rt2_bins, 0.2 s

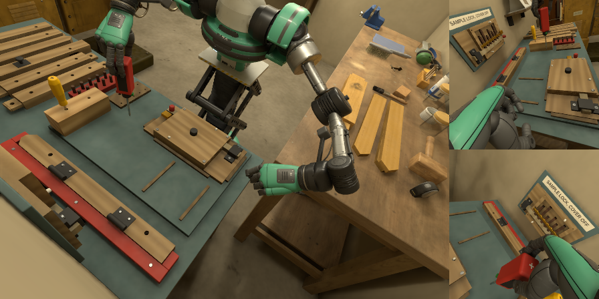R 527 -79 1093, 4 0 -100, 91 41 4, 36, tips 14 21 124, 23 71 125, 5 73 126, -10 43 56, -22 41 51. L 504 403 989, -28 -23 -93, -57 82 -3, 12, tips 18 -28 107, 18 -66 108, 7 -44 74, -10 -40 66, -21 -39 59. Base. Camera 907 410 1515, -61 -20 -77, -54 82 21

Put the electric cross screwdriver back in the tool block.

0 133 93 131 128 128 106 200 128 128 128 128 128 128 128 128 128 128 128 128 128 128 128 128 128 128 128 128 128 223 128 128 128 128 128 128 128 128 128 128 128 128 128 128 128 128 128 128
